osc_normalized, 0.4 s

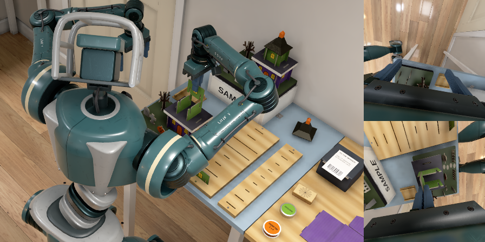R 448 -45 196, -1 0 -100, -99 15 1, 2. L 449 229 162, 0 0 -100, 99 -14 0, 110. Base. Camera -681 -666 1320, 61 36 -71, 58 -81 9

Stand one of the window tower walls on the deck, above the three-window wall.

[0.004, 0.009, -0.006, 0.000, 0.000, 0.000, 1.00, 0.000, 0.000, 0.000, 0.000, 0.000, 0.000, -1.00, 0.000, 0.000, 0.000]
